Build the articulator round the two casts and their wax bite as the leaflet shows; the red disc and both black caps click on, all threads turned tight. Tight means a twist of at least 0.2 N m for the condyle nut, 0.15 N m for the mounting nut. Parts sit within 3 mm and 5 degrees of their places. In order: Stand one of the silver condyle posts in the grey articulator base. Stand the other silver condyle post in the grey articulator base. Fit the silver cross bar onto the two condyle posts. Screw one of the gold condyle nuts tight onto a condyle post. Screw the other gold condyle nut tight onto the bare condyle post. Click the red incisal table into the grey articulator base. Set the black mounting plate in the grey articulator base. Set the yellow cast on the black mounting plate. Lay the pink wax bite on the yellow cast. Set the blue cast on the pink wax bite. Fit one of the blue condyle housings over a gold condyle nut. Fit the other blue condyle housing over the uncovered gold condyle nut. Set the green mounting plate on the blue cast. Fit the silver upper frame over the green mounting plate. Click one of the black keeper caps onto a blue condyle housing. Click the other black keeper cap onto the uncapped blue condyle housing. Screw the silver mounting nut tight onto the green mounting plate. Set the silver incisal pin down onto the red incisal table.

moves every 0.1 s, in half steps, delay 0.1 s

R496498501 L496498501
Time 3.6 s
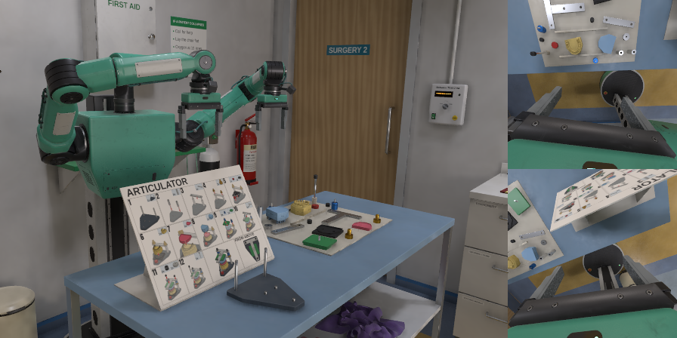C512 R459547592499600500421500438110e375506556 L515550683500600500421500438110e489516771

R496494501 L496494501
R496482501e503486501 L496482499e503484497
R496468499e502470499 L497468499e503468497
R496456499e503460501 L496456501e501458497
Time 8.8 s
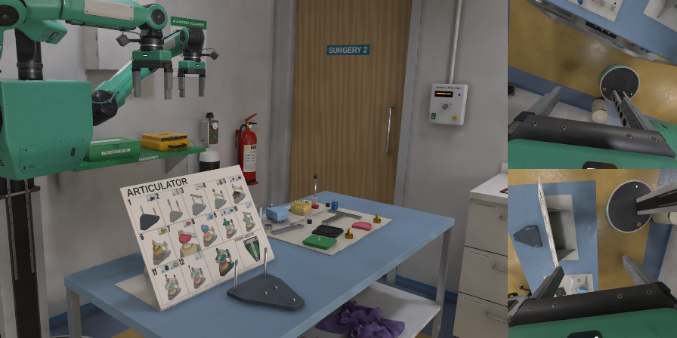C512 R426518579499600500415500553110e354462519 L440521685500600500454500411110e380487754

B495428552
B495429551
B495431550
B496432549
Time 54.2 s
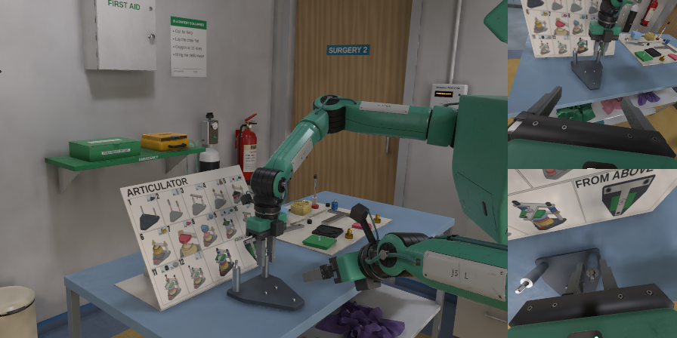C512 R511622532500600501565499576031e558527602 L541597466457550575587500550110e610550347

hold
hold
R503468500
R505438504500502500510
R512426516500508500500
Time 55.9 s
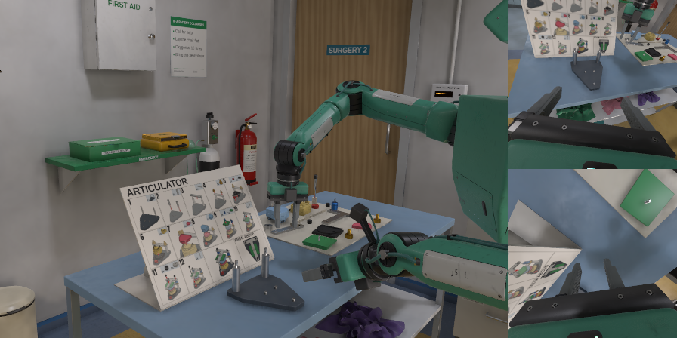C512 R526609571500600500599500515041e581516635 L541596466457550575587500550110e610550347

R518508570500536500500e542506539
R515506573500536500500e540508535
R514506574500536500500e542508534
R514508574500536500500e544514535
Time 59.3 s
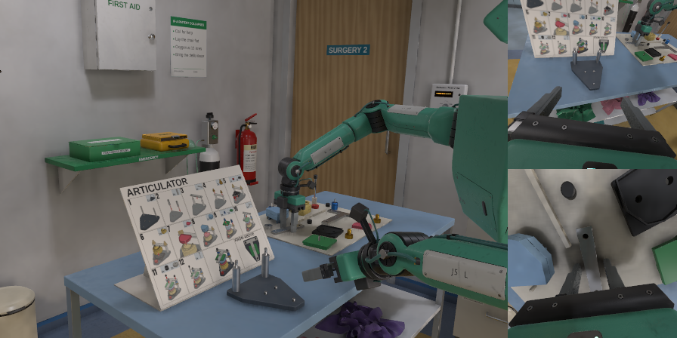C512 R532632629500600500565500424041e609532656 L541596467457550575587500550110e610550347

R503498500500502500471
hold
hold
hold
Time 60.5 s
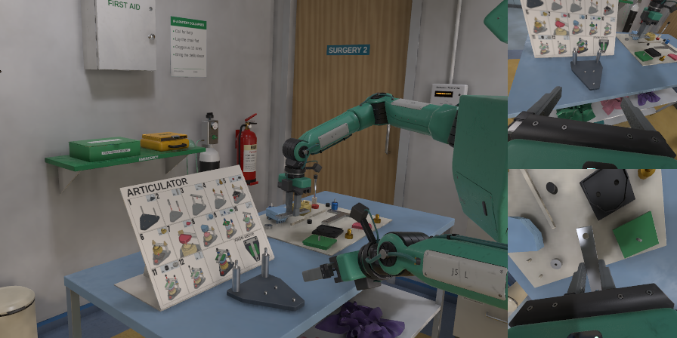C512 R534613612499600500566501425023e611526657 L541596467457550575587500550110e610550347

R505482390500496500500
R498480391500496500500e436486462
R491480391500496500500e430482454
R486482392500496500500e423486444
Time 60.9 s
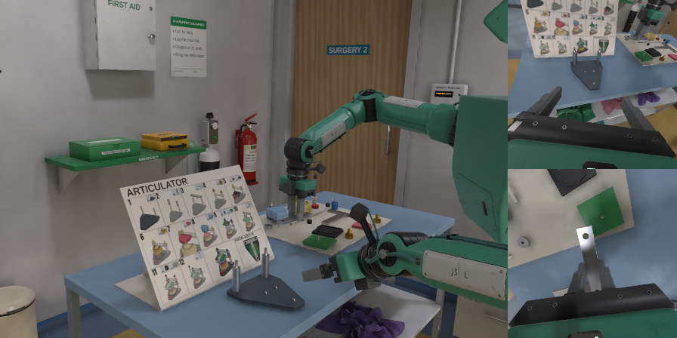C512 R534609588500600500568500427023e599523650 L541596467457550575587500550110e610550347

R479484392498494501500e425490440
R473486394498494501500e425494433
R467488396e425500426
R462490399500496500500e429496421
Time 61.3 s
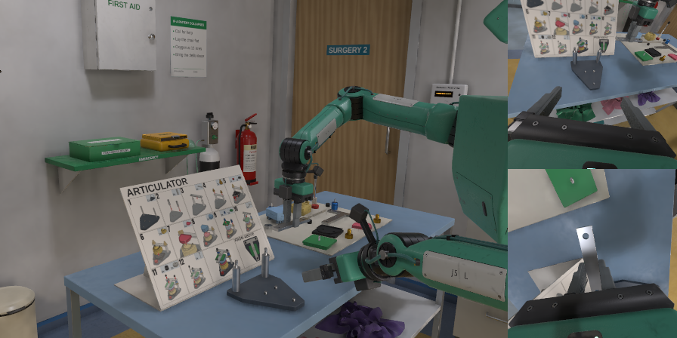C512 R530606567500600500571500430023e582520637 L541597466457550575587500550110e610550347

R455492402498494501500
R450492406498496501500
R444494408498496501500
R440496413498496501500
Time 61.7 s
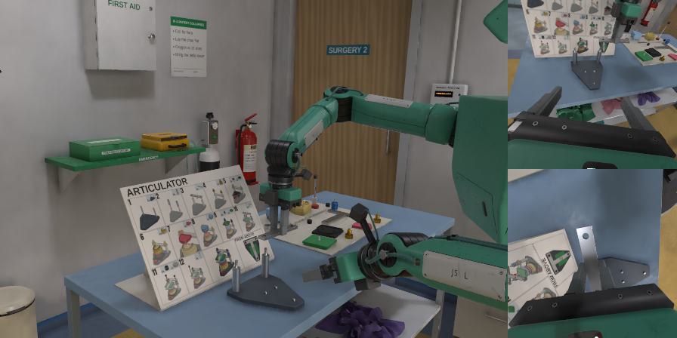C512 R518605543500600500573500432023e568521619 L541597466457550575587500550110e610550347

R438496417498496501500
R442498426500496500500
R458508444501496502500
R473514465500498503500
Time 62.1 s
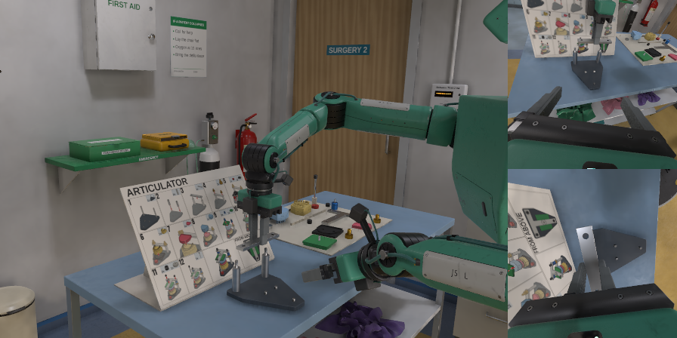C512 R504605525501600500576499434023e557524599 L541597466457550575587500550110e610550347

R488510487
hold
hold
R502498503
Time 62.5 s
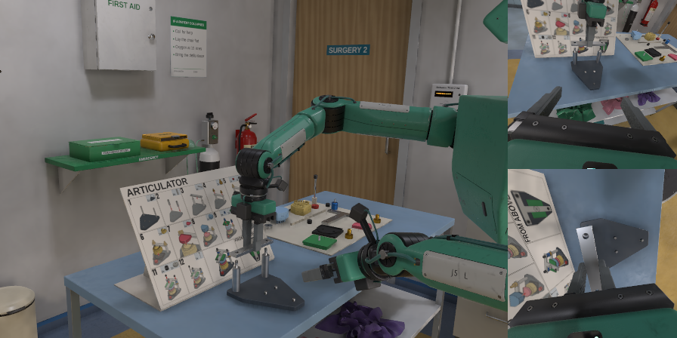C512 R502607521500600500576500435023e555526593 L541597466457550575587500550110e610550347

hold
hold
R502498503
R503498505
hold
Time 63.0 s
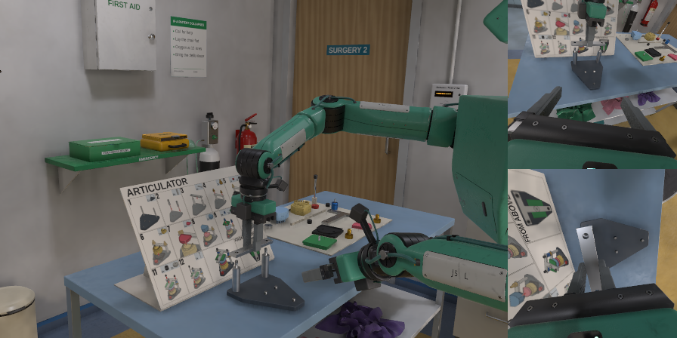C512 R501607521500600500576500435023e555527593 L541597466457550575587500550110e610550347

R502498503
hold
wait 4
R503508500
R502516499
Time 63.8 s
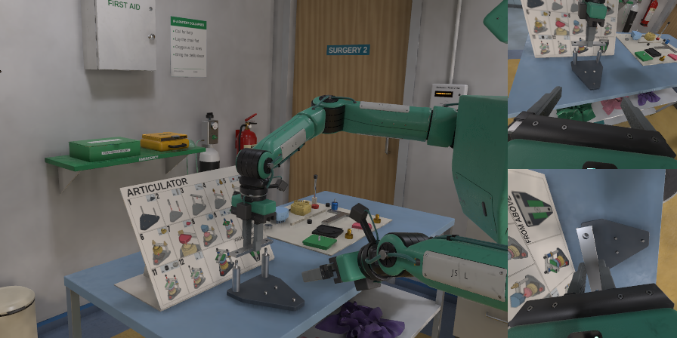C512 R502607522500600500576500435023e555527594 L541597466457550575587500550110e610550347

R502518499
R503516500
R504516502e496508491
R503516500e496502488
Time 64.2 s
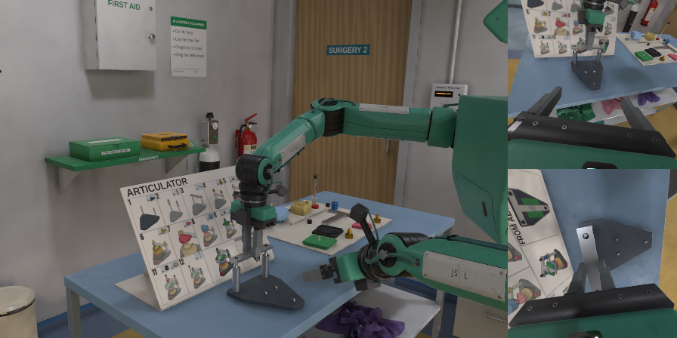C512 R501611521500600500576500435023e555529593 L541597466457550575587500550110e610550347

R503514500500500500500e496506488
R503512500e498514494
R503506500
hold
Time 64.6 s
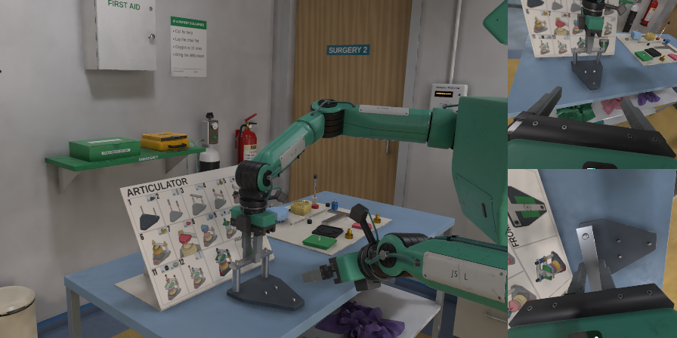C512 R501615521500600500576500435023e555530592 L541597466457550575587500550110e610550347

R504500502500500500500
hold
R503500500502500499513
hold
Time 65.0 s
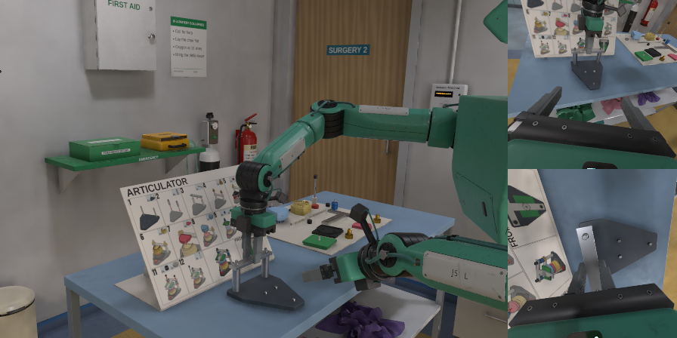C512 R501615521500600500576500435023e555530592 L541597466457550575587500550110e610550347

hold
R502498503
hold
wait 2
R503468505
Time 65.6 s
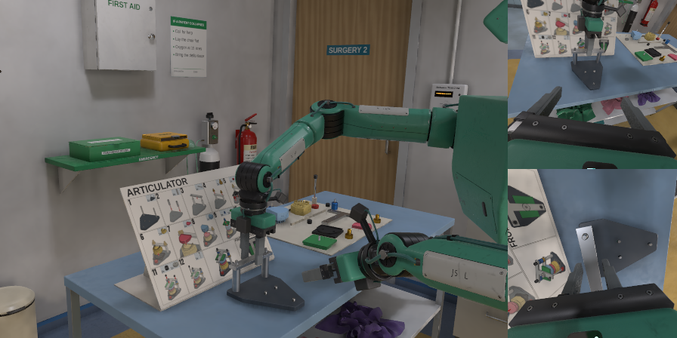C512 R502616521500600501576500435036e555530591 L541597466457550575587500550110e610550347

R512440513498496501509
R534444537498486501500
R557468565500478500500
R568484582500472500500
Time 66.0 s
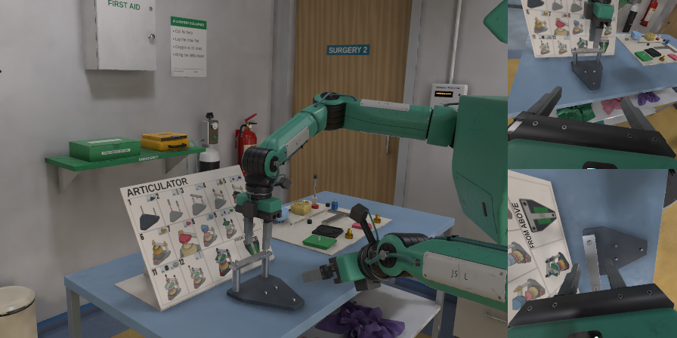C512 R505607525500600500579500439045e557525598 L541597466457550575587500550110e610550347

R573494585500470500500
R573502585500470497500
R573506585500470497500e552496583
R573510585502470499500e557494580
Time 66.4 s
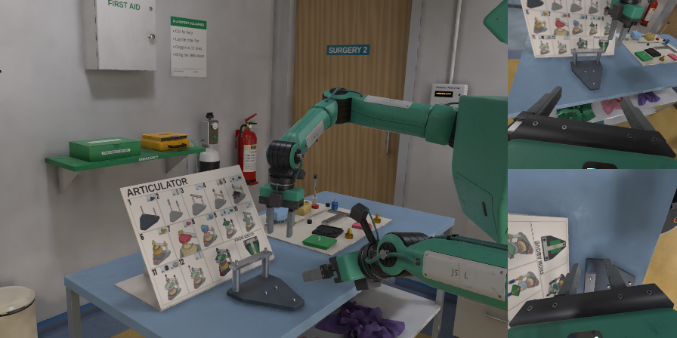C512 R522605545500600500592500460045e567522618 L541596466457550575587500550110e610550347

R575512584500470500500e563500578
R576514586500470500500
R573512585502470499500
R573512585500470497500
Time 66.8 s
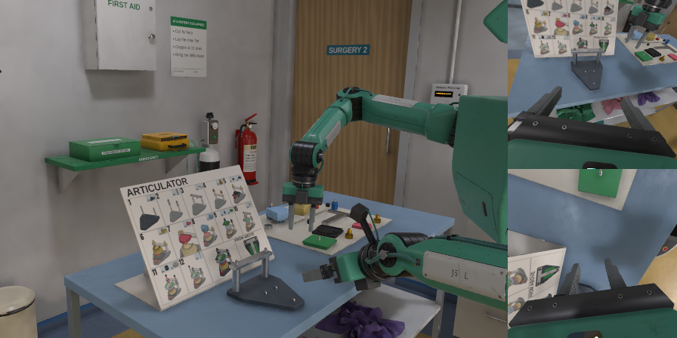C512 R536608561499600500598501480045e582521636 L541597466457550575587500550110e610550347

R573512585500472497500
R572512584502472499500e593510564
R574512582500470500500e601508558
R574512582500470500500e606514552
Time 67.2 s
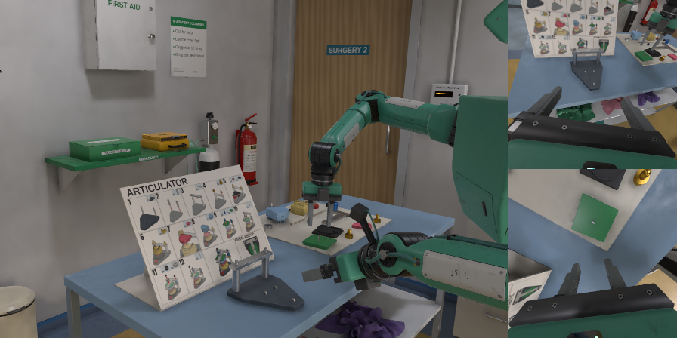C512 R554611582500600500600500505045e601524652 L541597466457550575587500550110e610550347

R573510585502470499500e611518546
R573512585502470499500e620520540
R573512581502472499500e623532530
R570512578502472499500e624534522
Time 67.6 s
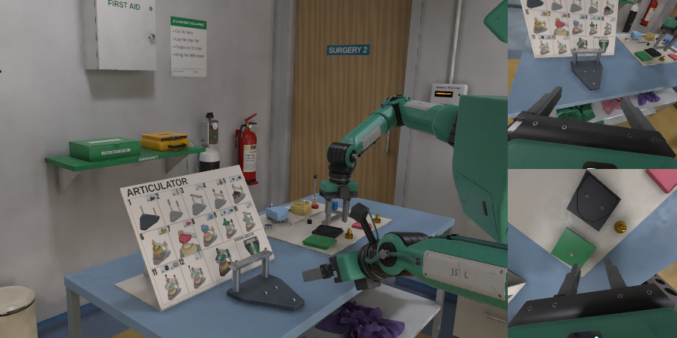C512 R570614601499600500596501528045e628528663 L541596467457550575587500550110e610550347

R565512574502474499500
R550518556500480500500
R532524534500488500500
R513516515502494499500
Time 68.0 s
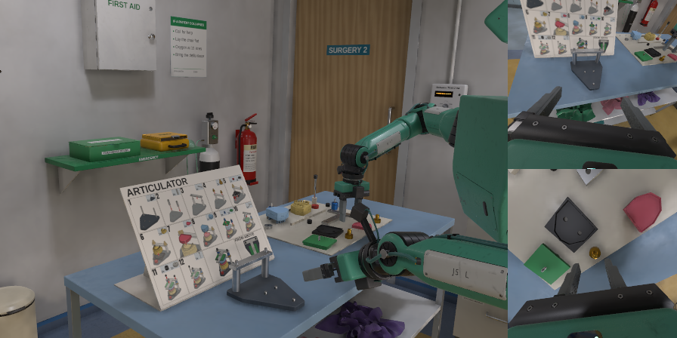C512 R582617614499600499590501544045e653534666 L541596467457550575587500550110e610550347

R503504505
hold
hold
hold
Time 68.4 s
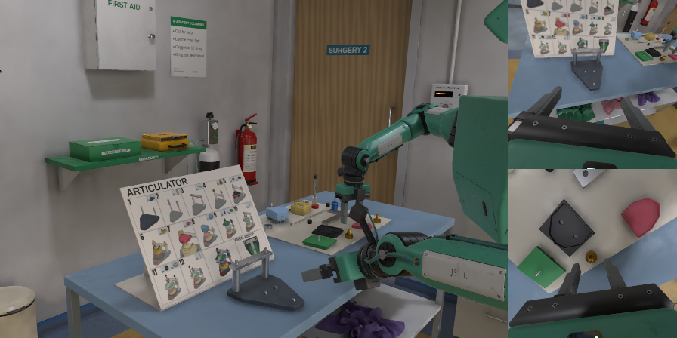C512 R583619616500600500589500546045e656535666 L540597467457550575587500550110e610550347

hold
R500498497
R499498496
hold
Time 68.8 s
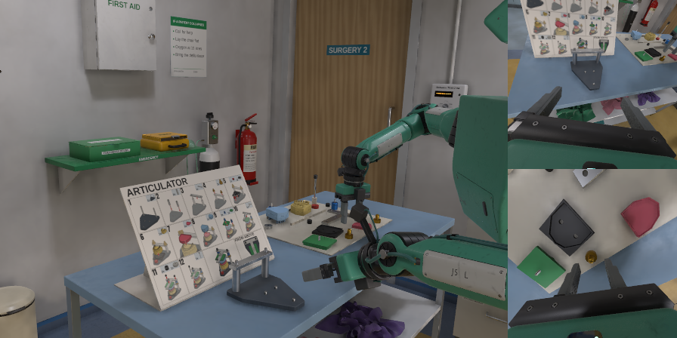C512 R583619616500600500589500546045e656535666 L541596467457550575587500550110e610550347

hold
hold
R502518499
R500538497
R500542497
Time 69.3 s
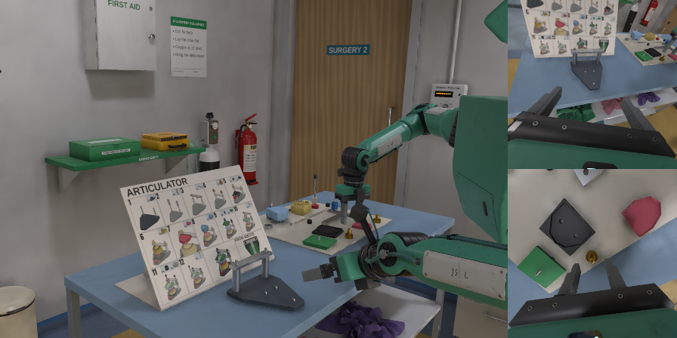C512 R583620615500600500589500546045e654535666 L541596467457550575587500550110e610550347

R500538497
R502534499
R502528499
R503518500
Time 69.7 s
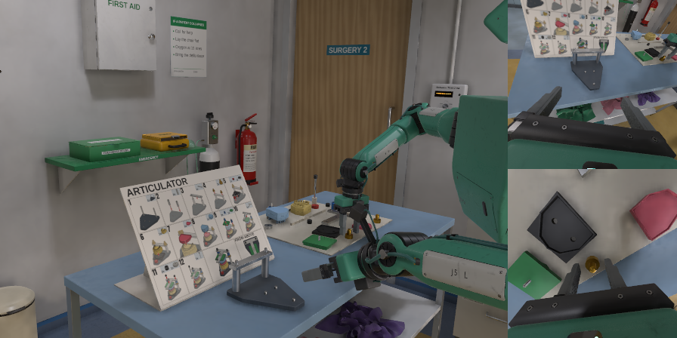C512 R582629615500600500589500546045e649535666 L541597467457550575587500550110e610550347

hold
R502498499
R502496499500500500460
R502498499500500500460
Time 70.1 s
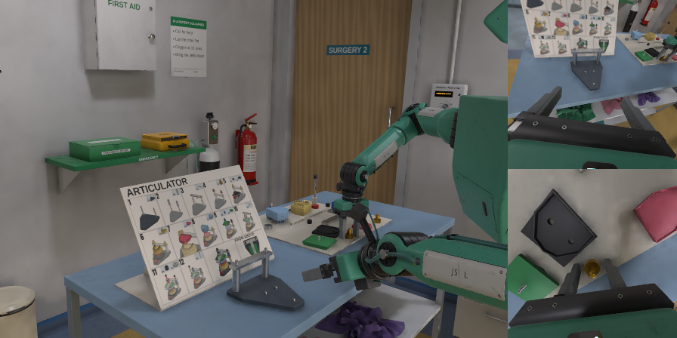C512 R582632615500600500589500546045e648535666 L541596467457550575587500550110e610550347

R502498499500500500461
hold
hold
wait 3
R500472497
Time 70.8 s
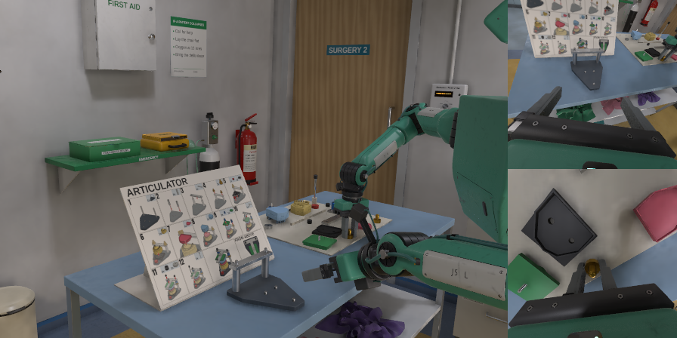C512 R582632615500600500589500546025e648535666 L541597467457550575587500550110e610550347

R493446490
R474442467500496500500
R455452444500492500500
R440466430500492500500
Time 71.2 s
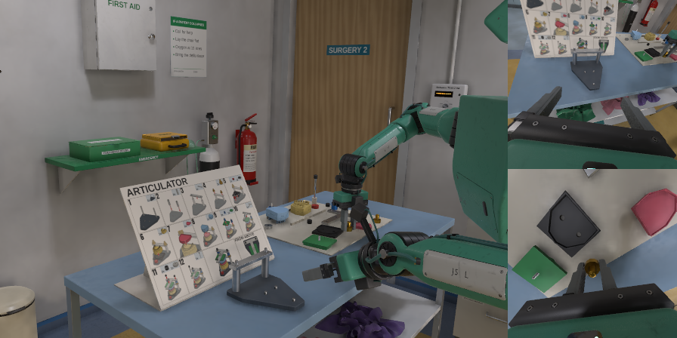C512 R580623612500600500588500547025e647534666 L541596467457550575587500550110e610550347

R435476423500492500500
R436480421500490500500
R437478422500490500500
R437478422498490501500
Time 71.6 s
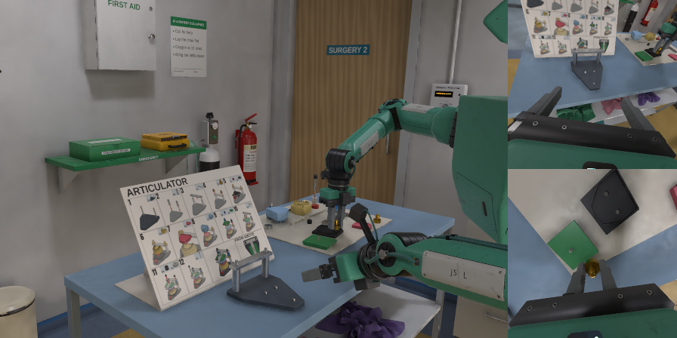C512 R565617596500600500585499553025e623531662 L540597467457550575587500550110e610550347

R437480422498490501500
R436480421500490500500
R436478421500490500500
R437478422498490501500e415488440
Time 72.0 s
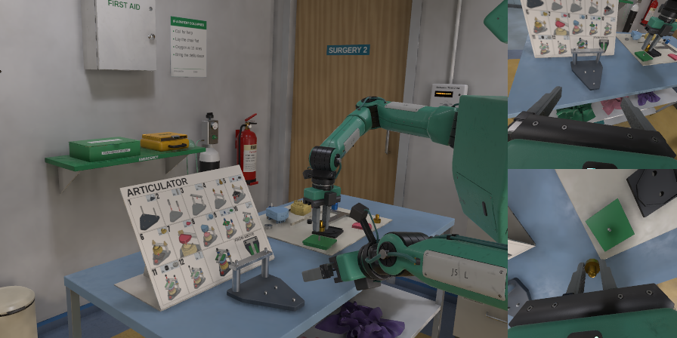C512 R551613578501600500581499559025e600529651 L541596467457550575587500550110e610550347

R438478424500492503500e420486437
R436478425501492502500e423488430
R435480423500490500500
R435480423498490501500
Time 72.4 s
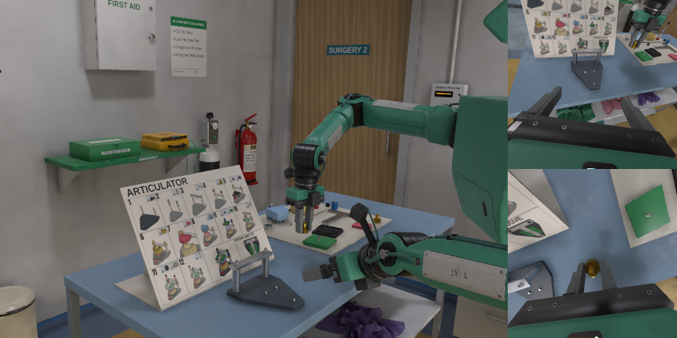C512 R536609561501600501576499564025e581526637 L541597466457550575587500550110e610550347

R437480422498490501500
R437482422498490501500
R436484425501490502500
R435488423501490502500
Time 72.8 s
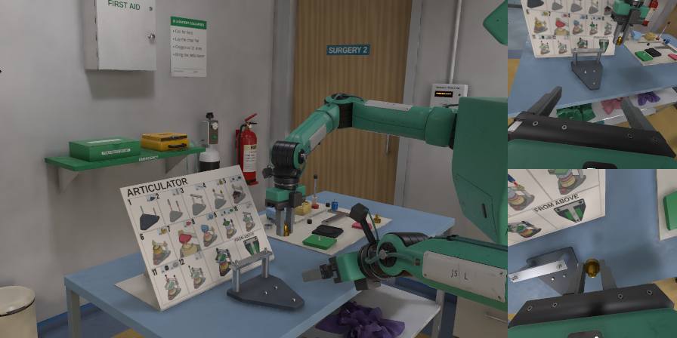C512 R521605544501600500571499570025e568526620 L541597466457550575587500550110e610551347

R437490422498490501500
R435490423498490501500e460506410
R435490426500490503500e465506407
R440492430500492503500e469508402
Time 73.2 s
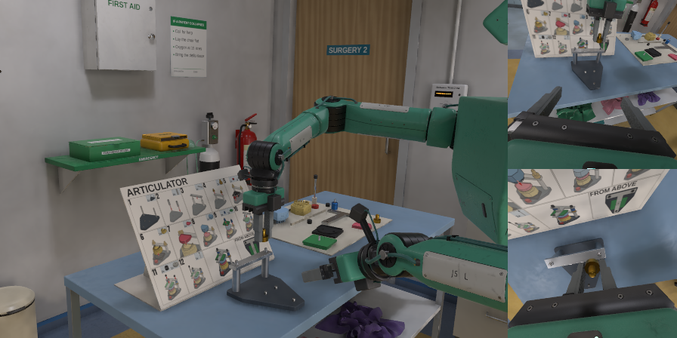C512 R508603528501600500566499575025e558527601 L541597466457550575587500550110e610550347

R446498435501492502500
R458504451500494503500
R475514471498496501500
R490510490
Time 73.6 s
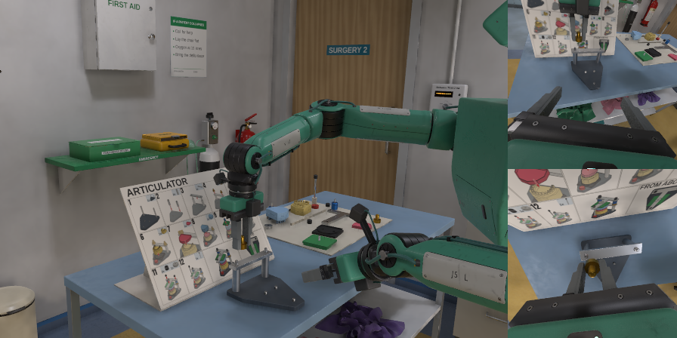C512 R494603512501600501561499579025e553530582 L540597466457550575587500550110e610551347

hold
R502498503
hold
hold
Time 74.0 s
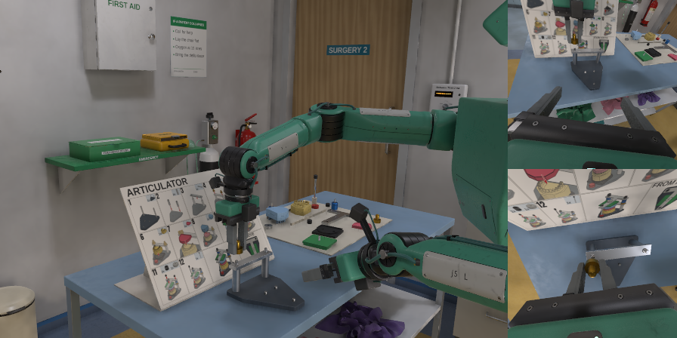C512 R493605510501600500560499580025e552531579 L541596466457550575587500550110e610551347

hold
R502498503
R503498505
hold
hold
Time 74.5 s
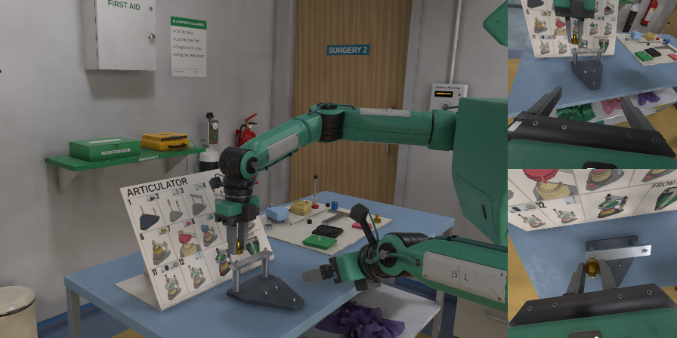C512 R493605510501600500560499580025e552531580 L541597466457550575587500550110e610551347

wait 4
R502508503501500502500
R502520503
R501524502
R501520502
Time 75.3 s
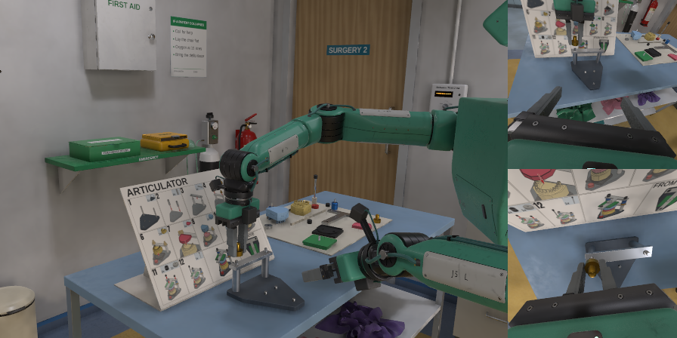C512 R493607511500600501560499580025e552532579 L541597466457550575587500550110e610551347

R502516503
R502514503
hold
R503502500
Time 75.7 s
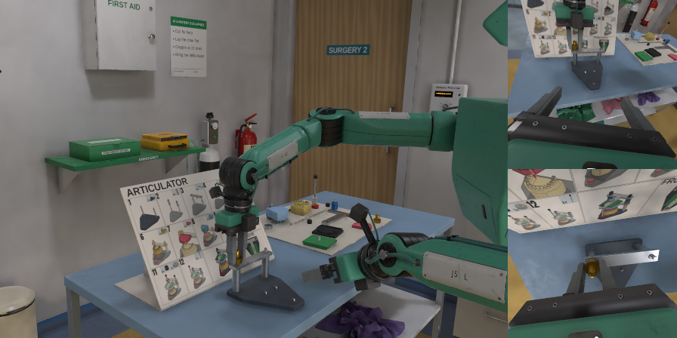C512 R492612511500600501560499580025e552535579 L541597466457550575587500550110e610551347

hold
hold
R503500500500544503500
R503500500500590503500
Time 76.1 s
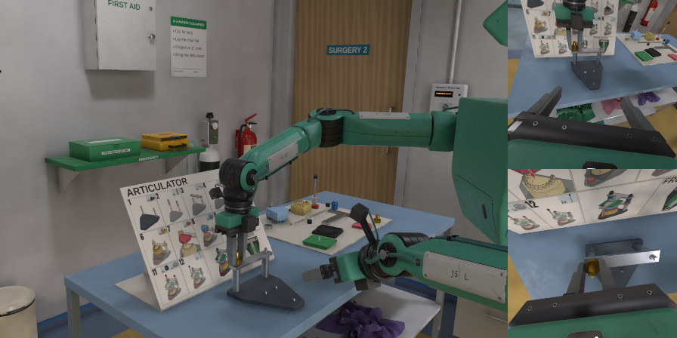C512 R492612511500600501564499577025e552535579 L541597466457550575587500550110e610551347

R504500502498604501500
R504500502498606501500
R504500502498606501500
R504500502497606502500
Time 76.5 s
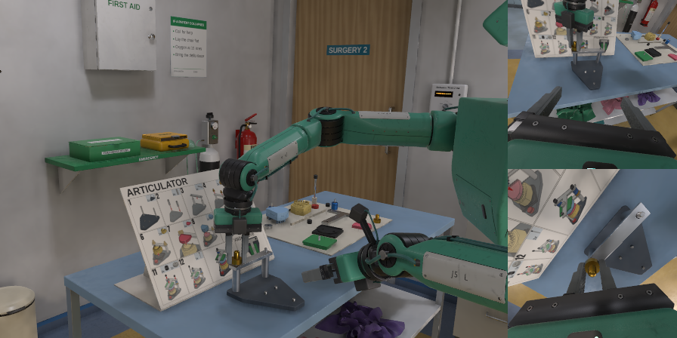C512 R492612511500600502598500518024e552534578 L541597466457550575587500550110e610551347

R504500502498606504500e499494496
R504500502500608503500
R504500502498606501500
R504500502500606503500
